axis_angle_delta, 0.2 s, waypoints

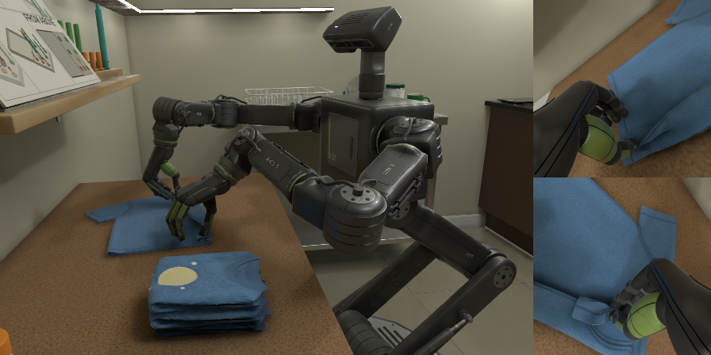R 530 -104 829, -42 1 -91, 91 -2 -42, 0, tips 15 31 123, 20 45 124, 3 44 124, -12 47 122, -27 49 109. L 512 118 824, 15 0 -99, -99 2 -15, 32, tips 15 -24 124, 21 -70 125, 4 -71 125, -12 -70 122, -27 -73 109. Base. Camera 599 948 1187, -28 -91 -29, -95 30 -2

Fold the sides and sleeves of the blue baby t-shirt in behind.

right position: 0.0 -0.1 0.0; thumb: 0.4 3.1 -1.3; index: -0.2 -1.7 -0.9; middle: 0.1 -0.6 -0.4; ring: 0.0 0.1 0.0; little: 0.0 0.0 0.0
left position: 0.7 0.0 -0.1; rotation: -0.07 1.00 -0.02 0.2; gripper: 3.2; thumb: 0.0 0.0 0.0; index: -0.1 -0.1 0.0; middle: 0.0 0.0 0.0; ring: 0.0 0.0 0.0; little: 0.0 0.0 0.0
base: 0.0 0.0 0.0
